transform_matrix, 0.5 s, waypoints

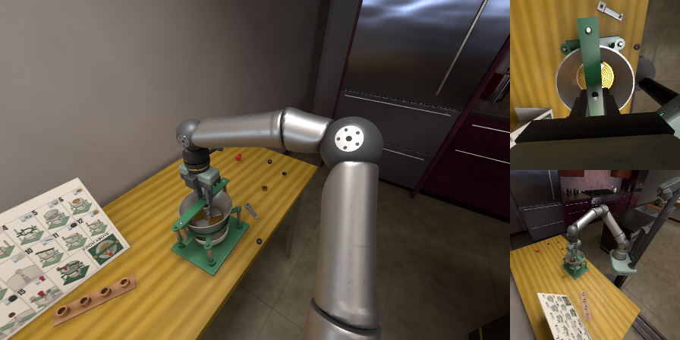R 519 153 210, 0 1 -100, -70 -71 0, 28. Base. Camera 15 127 703, 75 -21 -62, -26 -96 0
matrix: 0.711 -0.703 0.000 0.519 -0.703 -0.711 0.007 0.153 -0.005 -0.004 -1.000 0.210; gripper: 0.028
base: 0.000 0.000 0.000

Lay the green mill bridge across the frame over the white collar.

matrix: 0.711 -0.703 -0.003 0.519 -0.703 -0.711 0.007 0.153 -0.007 -0.003 -1.000 0.197; gripper: 0.001
